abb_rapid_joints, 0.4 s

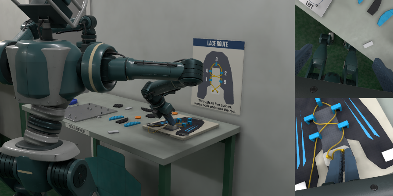R joints 92 80 -121 132 -149 73 -78, 397 -384 50, 50 -34 -80, -55 -84 1, 6. L joints 112 17 -84 104 -67 96 -91, 353 5 288, 0 0 -100, 0 -100 0, 110. Torso joints 416. Base. Camera -1119 -822 544, 91 34 -23, 35 -94 0
T_ROB_R: MoveAbsJ [91.9,80.0,-121.2,131.8,-149.5,72.5,-77.8], vmax, fine, tool0;
T_ROB_R: g_MoveTo 5.5;
T_ROB_L: MoveAbsJ [111.8,17.3,-84.2,104.0,-66.7,96.4,-90.8], vmax, fine, tool0;
T_ROB_L: g_MoveTo 110.0;
Set_torso [415.9];
Set_base [0.0,0.0,0.0];

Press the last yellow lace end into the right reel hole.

T_ROB_R: MoveAbsJ [92.2,80.2,-120.8,132.7,-148.9,73.8,-77.5], vmax, fine, tool0;
T_ROB_R: g_MoveTo 20.5;
